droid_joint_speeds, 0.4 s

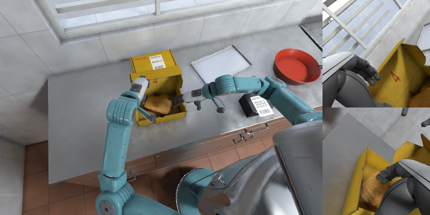R joints 64 32 -56 117 53 -74 23, 470 -40 1023, 7 9 -99, 67 74 11, 96, tips 15 -15 121, 22 106 124, 4 106 125. L joints 75 36 -39 99 72 -74 4, 565 122 1174, 20 -22 -95, -66 69 -30, 50, tips 15 -15 125, 21 -79 125, 5 -79 126. Torso joints 331. Base. Camera 238 288 1777, 35 -27 -89, -59 -81 1

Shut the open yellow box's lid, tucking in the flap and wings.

[-0.37, 0.54, 0.20, -0.18, 0.76, 0.73, -1.24, 0.00, 0.000, 0.008, 0.003, 0.000, 0.000, 0.000, 0.000, -0.004, 0.001, 0.39, -0.68, -0.31, -0.51, -0.39, -0.10, 0.32, 0.48, 0.000, 0.000, 0.000, 0.000, 0.000, 0.000, 0.000, 0.000, 0.000, 0.000, 0.000, 0.000, 0.000]
